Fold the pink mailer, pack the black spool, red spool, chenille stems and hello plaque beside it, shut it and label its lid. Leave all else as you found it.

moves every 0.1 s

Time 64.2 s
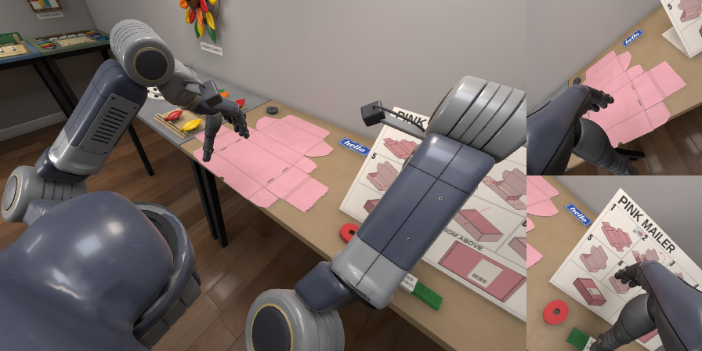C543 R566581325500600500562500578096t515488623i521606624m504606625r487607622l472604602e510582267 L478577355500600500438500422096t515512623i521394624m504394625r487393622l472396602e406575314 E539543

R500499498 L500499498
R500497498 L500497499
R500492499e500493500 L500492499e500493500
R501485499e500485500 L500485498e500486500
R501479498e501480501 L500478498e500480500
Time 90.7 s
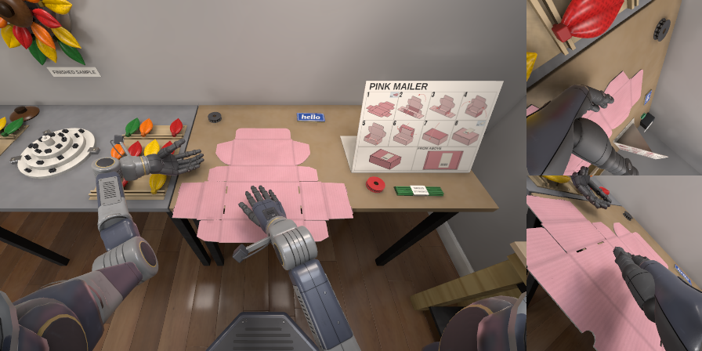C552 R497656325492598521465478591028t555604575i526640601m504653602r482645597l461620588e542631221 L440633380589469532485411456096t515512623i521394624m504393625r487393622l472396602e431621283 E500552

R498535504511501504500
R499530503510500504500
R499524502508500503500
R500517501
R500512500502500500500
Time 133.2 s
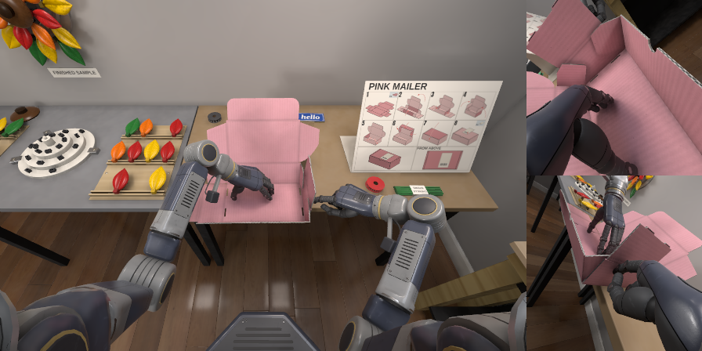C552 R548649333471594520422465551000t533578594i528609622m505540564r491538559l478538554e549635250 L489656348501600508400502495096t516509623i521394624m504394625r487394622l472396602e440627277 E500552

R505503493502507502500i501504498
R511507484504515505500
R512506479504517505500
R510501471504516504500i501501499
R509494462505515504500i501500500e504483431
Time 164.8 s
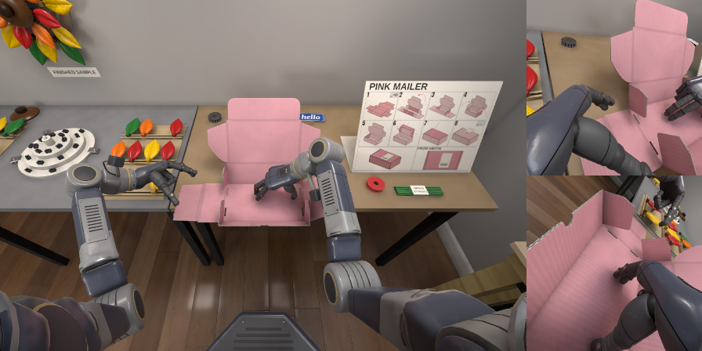C552 R509655349499600507400499501096t516492622i524606624m506602627r491540566l479539559e545628277 L442638346577562484485493401096t541530613i521398625m504399625r490463559l478463554e428630262 E500552

R501459496t499497501m500501500
R499454491502500500500t499496500m500506498
R495462478507499500500
R490474465513499500500m500504499
R488489457516499500500
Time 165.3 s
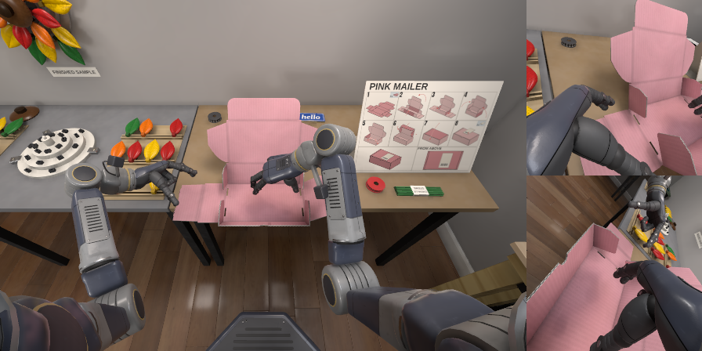C552 R508636342500599515400500500096t515488623i524606624m506605625r491540566l479539559e544629274 L442638346577562484485493401096t541530613i521398625m504399625r490463559l478463554e428630262 E500552

R487499455517498500500m500501500 L503500501499499499500
R486503455518498500500 L509506509496496494500
R486504455518498500500 L516512517494494490500
R487504455518498500500 L520514521493492487500
R486506457518498500500 L522514522493491486500
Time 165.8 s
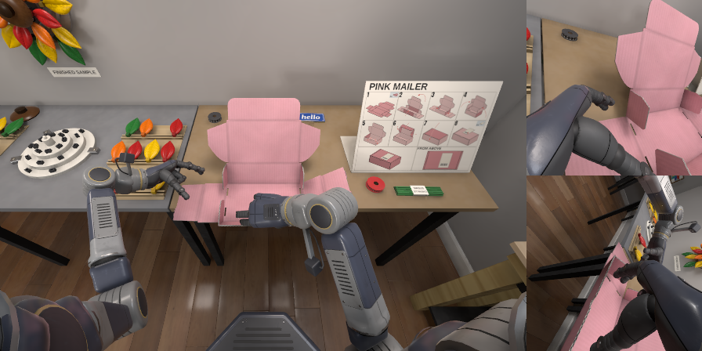C552 R500636317498587550400500497096t515488623i524606624m506606625r491540566l479539559e555636242 L448642353586549486491487401096t541530613i521398625m504399625r490463559l478463554e430630264 E500552

R484514463516499500500 L523515522492491486500
R483524472514499501500 L526514520493492488500
R485532489508499501500 L534509513496494492500
R488535505503499500500 L540504505498497496500
R492529514 L535500501
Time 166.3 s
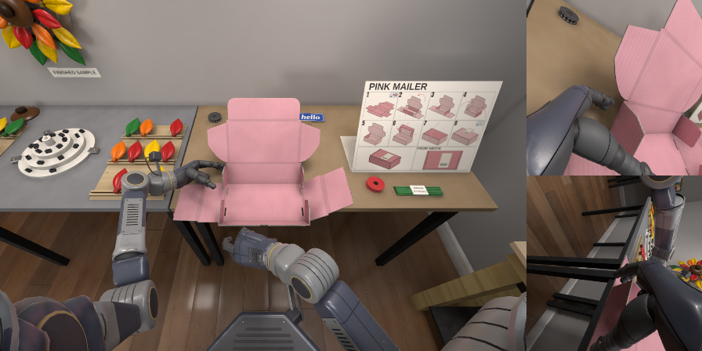C552 R491649308497575566400501495096t515488623i524606624m506606625r491540566l479539559e567631223 L464647362595531492499478403096t541530613i521398625m504399625r490463559l478463554e435631265 E500552

R496518515 L525499499500499500500
R499508509 L513499498
Li501498499
Li501497499
L500499499i501496499
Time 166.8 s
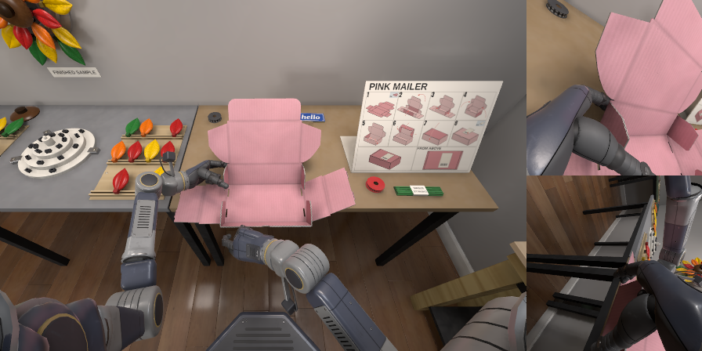C552 R490654312497575566400500495096t515488623i524606624m506606625r491540566l479539559e566632225 L471647362595530493500477403096t541530613i521399626m504399625r490463559l478463554e437632264 E500552

Li501495498
Li500498499
Li500501500
L499499499
hold
